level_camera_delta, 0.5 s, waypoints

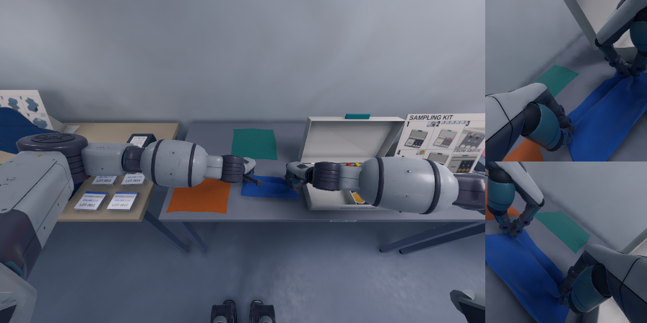R 222 642 404, 0 100 1, -22 -1 98, 0, tips 20 47 153, 31 61 154, 6 62 154. L 22 640 426, 0 100 1, -34 1 -94, 0, tips 21 -50 153, 31 -60 154, 6 -59 154. Base. Head 0 50. Camera 673, 0 77 64, 100 0 0

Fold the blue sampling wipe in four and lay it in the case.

R500503502500500500500t505530488i497480490m501491496 L501505503500500500500t504471487i497519491m500508495 B500500500 E500500
